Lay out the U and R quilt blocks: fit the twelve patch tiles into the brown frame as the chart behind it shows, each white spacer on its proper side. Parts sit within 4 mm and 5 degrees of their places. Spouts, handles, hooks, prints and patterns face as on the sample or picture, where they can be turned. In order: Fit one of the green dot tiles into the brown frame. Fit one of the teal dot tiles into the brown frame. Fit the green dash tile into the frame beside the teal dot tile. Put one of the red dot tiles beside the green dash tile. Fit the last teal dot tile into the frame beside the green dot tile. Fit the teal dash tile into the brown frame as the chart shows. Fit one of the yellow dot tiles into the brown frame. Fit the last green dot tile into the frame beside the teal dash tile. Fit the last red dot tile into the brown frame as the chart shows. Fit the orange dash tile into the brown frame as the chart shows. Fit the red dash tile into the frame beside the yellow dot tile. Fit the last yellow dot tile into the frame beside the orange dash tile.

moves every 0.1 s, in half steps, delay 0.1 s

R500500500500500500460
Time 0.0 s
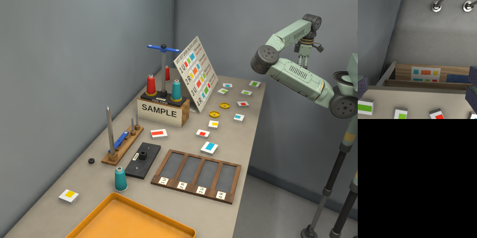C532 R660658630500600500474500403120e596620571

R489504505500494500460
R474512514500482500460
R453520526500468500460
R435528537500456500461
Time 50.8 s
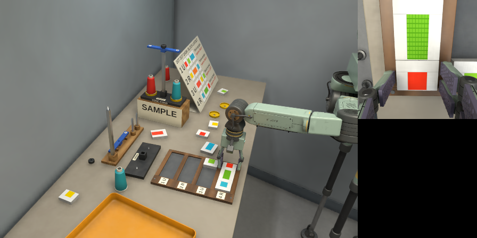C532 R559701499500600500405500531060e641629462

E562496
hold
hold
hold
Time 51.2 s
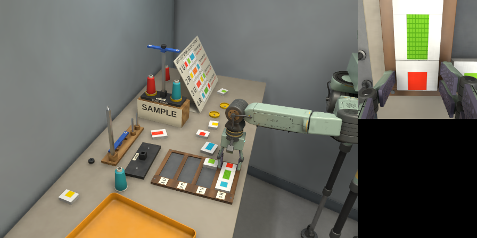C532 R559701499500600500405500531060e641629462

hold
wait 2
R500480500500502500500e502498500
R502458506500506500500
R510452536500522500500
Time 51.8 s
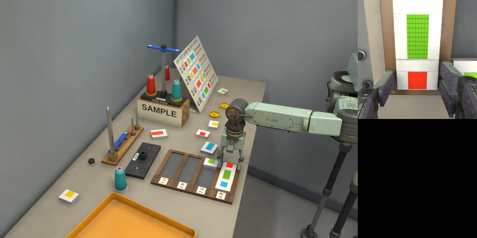C532 R559697499500600500406500533060e642628462

R517458570500538500512
R521470590500546500500
R525478600500550500500
R527486598500548500500
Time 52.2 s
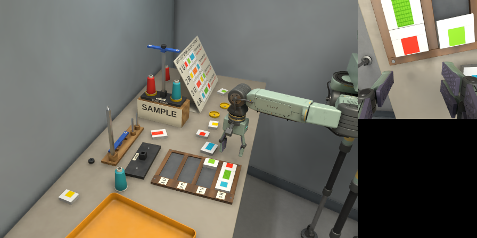C532 R563690515500600500418500558071e638624465

R525488602500548498500
R525490600500548498500
R527492602502550500500
R527496602502548500500e448508531
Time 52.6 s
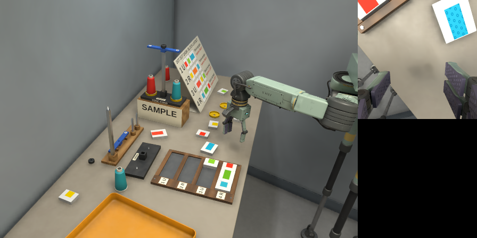C532 R569687537500600499445501584072e629623471

R525498602502548500500
R525500604500550500500
R527502602500548500500
R527506602502548498500
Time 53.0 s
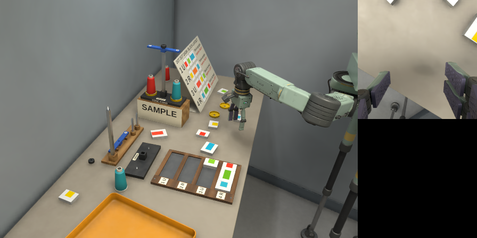C532 R576687562499600499484501599072e616623481

R525508598502548498500
R525510600500548500500
R525512598500548500500
R521522586502544500500
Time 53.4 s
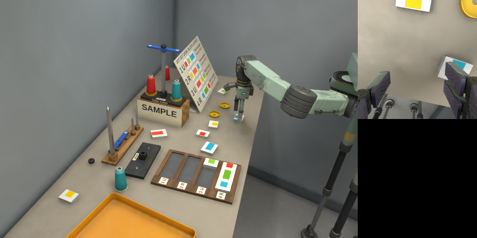C532 R581689581500600499516501599072e603625497

R519530570502536500500
R510536540502522500500
R504534512
R500522498
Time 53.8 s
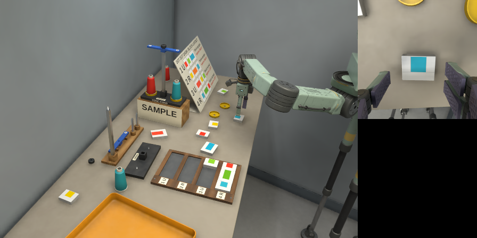C532 R584696594500600499538500592072e597629505

hold
hold
hold
R502514500
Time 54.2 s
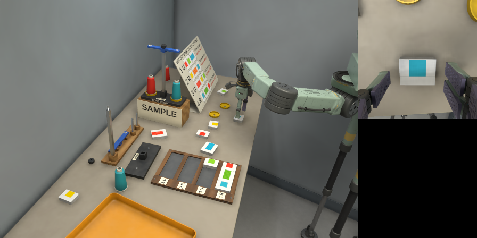C532 R584698593500600500538500592072e597629504

R502526502500500500492e494520502
R500526502
R500518500500500500460
R500510500500500500460
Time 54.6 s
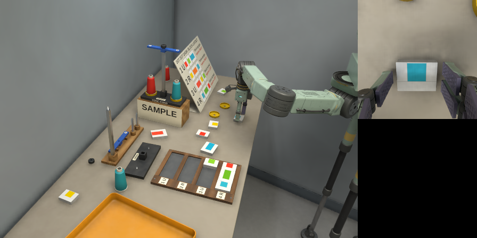C532 R584702594500600500538500592059e596632504

R500504500500500500460
R500502500500500500490
R500502500500500500490
R500502500500500500490
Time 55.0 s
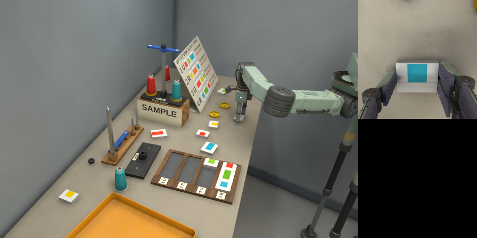C532 R584703594500600500538500592054e596633504

R500500500
R500482500
R496462494500496500500
R478452470500480500500
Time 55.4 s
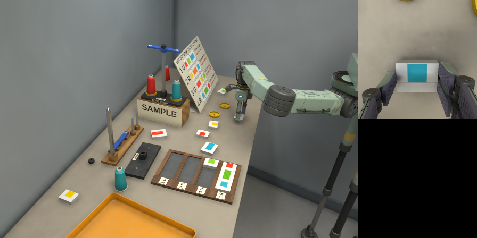C532 R584699593500600500537500593054e597631504

R459456444500466500500
R449464427500458500500
R445476421500456500500
R443482419500454500500
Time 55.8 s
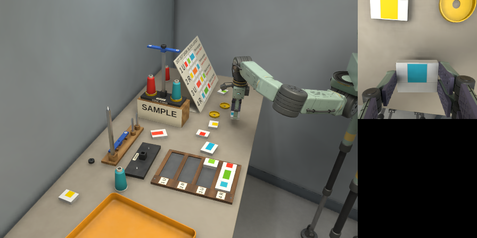C532 R573691578500600501508499600054e604626493

R441486419498454500500
R441488419498456500500
R441490419498456500500
R441492417500454502500
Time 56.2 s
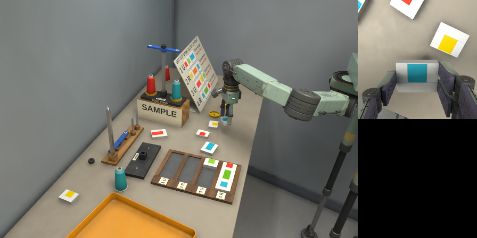C532 R561688561501600500474500597054e611625486

R439494415500454502500
R441496419498456500500e514506484
R441498417498456500500
R443502417498456502500
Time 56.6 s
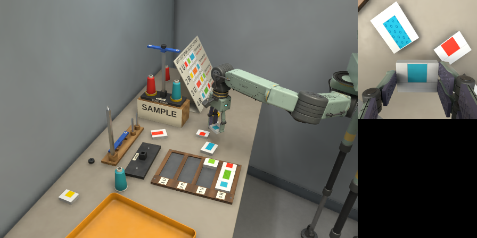C532 R547687542501600500443500582054e614626482

R441502415500454502500
R441504419500456500500
R441506419498456500500
R443508421498456502500
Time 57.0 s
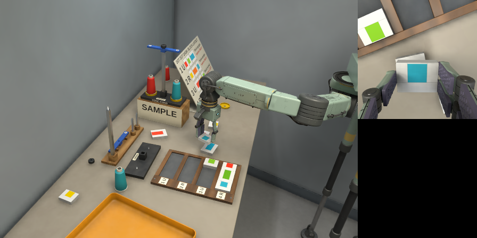C532 R534688523501600500418501557054e614627481

R445516423498458502500
R453532436500464502500
R468544456500472502500
R484544480498486502500
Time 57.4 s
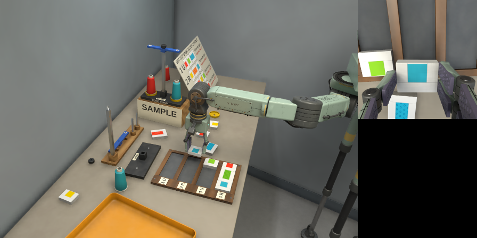C532 R525694509500600501405500533054e611632483

R494538496
R500522502
hold
hold
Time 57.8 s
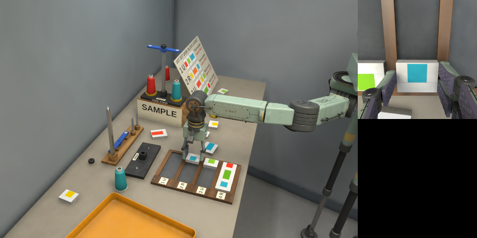C532 R524699509500600500405500531054e611634482

hold
R500500502
R500500504
R500502504
R500504502
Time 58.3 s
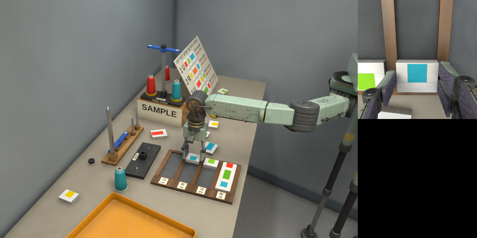C532 R524699509500600500405500531054e611634483

R500506500
R500508502500498500500
R502508502
R500506502500500500510
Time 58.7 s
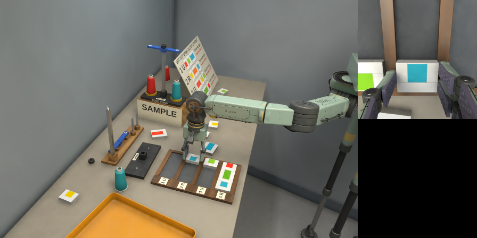C532 R524700509500600500405500531054e611634482

R500504500500500500506
hold
hold
hold
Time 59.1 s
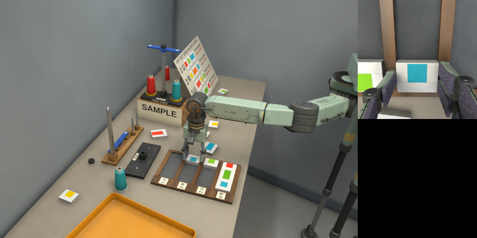C532 R524701509500600500405500531055e611635482

hold
hold
hold
R500478500
R504458506500502500500
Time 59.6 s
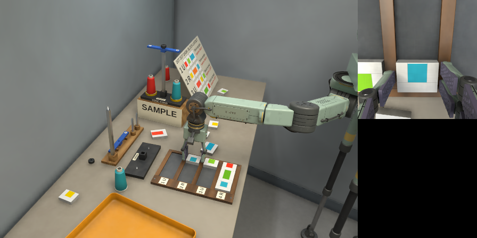C532 R524699510500600500405500531061e611634483

R522450526500506500500
R543456550500512498512
R557470567500514498500
R563486573500514500500
